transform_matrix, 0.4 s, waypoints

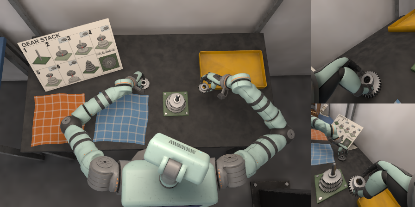R 452 -196 199, -17 29 -94, 87 50 0, 20, tips 13 17 105, 14 62 106, 6 38 53. L 542 89 27, -7 -34 -94, -98 18 1, 16, tips 13 -17 104, 13 -55 104, 6 -37 58. Base. Camera 43 64 1399, 27 -3 -96, -3 -100 2
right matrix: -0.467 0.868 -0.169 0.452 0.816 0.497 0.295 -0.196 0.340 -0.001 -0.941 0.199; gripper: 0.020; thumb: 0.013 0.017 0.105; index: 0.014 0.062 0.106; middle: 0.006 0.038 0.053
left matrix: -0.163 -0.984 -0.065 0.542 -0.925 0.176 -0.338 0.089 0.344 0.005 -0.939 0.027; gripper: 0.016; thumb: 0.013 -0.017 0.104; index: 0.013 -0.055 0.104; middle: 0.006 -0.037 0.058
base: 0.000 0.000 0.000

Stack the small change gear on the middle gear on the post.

right matrix: -0.467 0.868 -0.169 0.452 0.816 0.497 0.295 -0.196 0.340 0.000 -0.940 0.200; gripper: 0.005; thumb: 0.016 0.050 0.092; index: 0.018 0.029 0.092; middle: 0.006 0.037 0.053
left matrix: -0.163 -0.984 -0.064 0.541 -0.925 0.175 -0.337 0.088 0.343 0.004 -0.939 0.062; gripper: 0.001; thumb: 0.016 -0.048 0.093; index: 0.018 -0.026 0.091; middle: 0.006 -0.037 0.054
